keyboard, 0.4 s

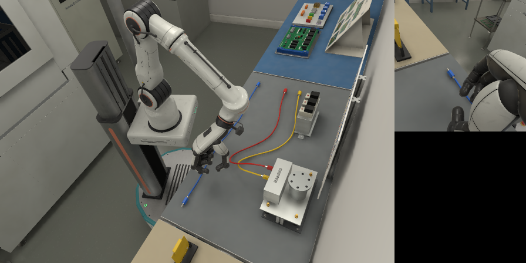R -85 882 565, 7 94 -34, -99 4 -11, 11, tips 24 44 155, 25 90 156, 9 62 105, -14 57 94, -30 55 85. Base. Camera 977, -12 74 66, 99 16 0

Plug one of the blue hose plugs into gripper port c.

> a75 f32 s15 i8 e23 l2
